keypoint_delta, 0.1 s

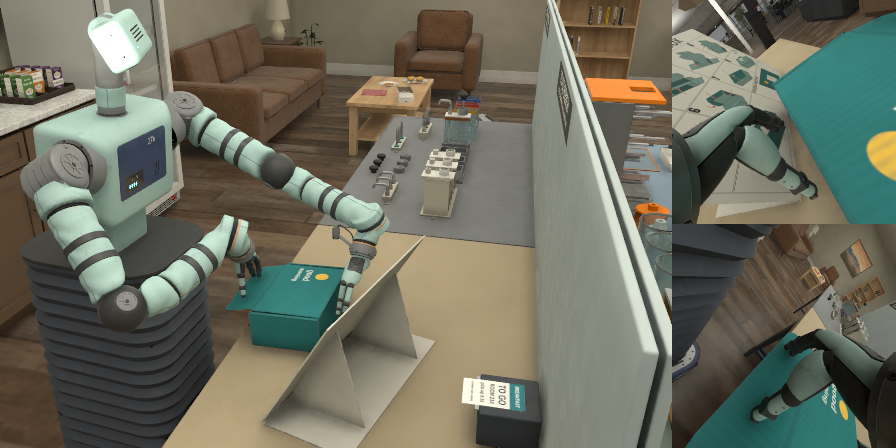R -215 790 1389, 8 100 -1, 16 0 99, 81, tips 13 -11 103, 18 89 104, 3 90 105. L 16 809 1328, -17 98 4, 20 0 98, 81, tips 13 11 103, 18 -89 104, 3 -89 105. Base. Camera 878, 0 41 91, 100 1 0

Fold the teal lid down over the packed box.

R512495498494500499494502499t500500500i500501500m500500500 L500500500499500501499500501t499500500i500499500m500499500 B500500500
